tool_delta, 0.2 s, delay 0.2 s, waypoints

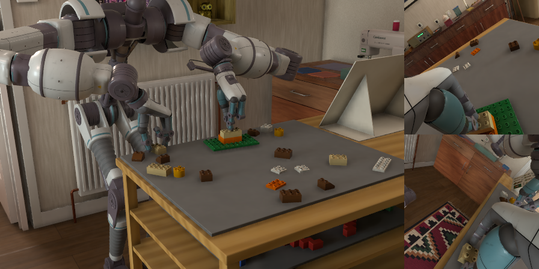R -156 512 1440, 0 100 -1, 77 0 63, 22, tips 21 28 153, 22 88 155, 9 54 92. L 83 468 1490, -1 100 1, -54 -1 84, 0, tips 19 -48 153, 26 -62 154, 9 -54 81. Base. Camera 546, -1 32 95, 100 2 0

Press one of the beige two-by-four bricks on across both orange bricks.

R500500500500500500501t500500500i500500500m500500500 L500500497501500500500t505474490i504523489m500498498 B500500500
